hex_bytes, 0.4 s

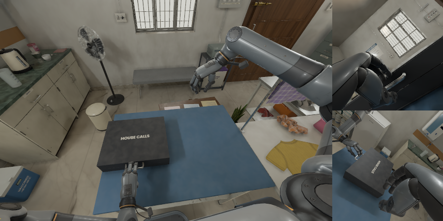R 165 347 474, 0 100 0, -100 0 -7, 25, tips 17 26 124, 25 68 125, 6 68 125, -13 40 66. L -159 666 220, -10 65 75, 10 76 -64, 36, tips 17 -21 123, 26 -73 124, 6 -74 125, -13 -40 66. Base. Head -11 46. Camera 749, 0 72 70, 100 0 0

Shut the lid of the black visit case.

800800800800800800BC98008008008008008008008008008008008007FE7DB606800800800A068008008008008008008008107FE800800800800800800800800
